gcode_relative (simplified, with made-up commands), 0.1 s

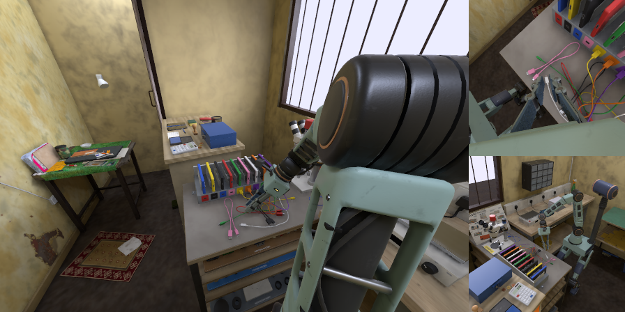R 405 -91 932, 25 46 -85, 87 -49 -1, 16. Base. Camera 6 107 1391, 83 -27 -48, -31 -95 0

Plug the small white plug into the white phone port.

G91 G1 X-1.4 Y1.1 Z-9.2
